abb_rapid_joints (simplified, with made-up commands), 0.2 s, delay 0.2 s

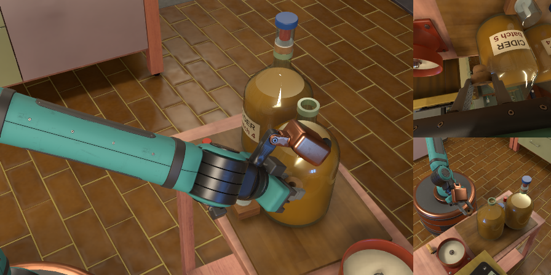R joints 41 -14 127 52 34 -71, 547 -294 206, 76 -7 -65, 9 100 0, 36. Camera 9 -686 975, 46 54 -70, 75 -66 -1
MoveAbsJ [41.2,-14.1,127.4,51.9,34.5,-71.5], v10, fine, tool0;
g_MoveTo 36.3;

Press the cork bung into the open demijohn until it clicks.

MoveAbsJ [36.1,-15.7,117.0,38.3,38.7,-52.0], v300, fine, tool0;
g_MoveTo 25.4;
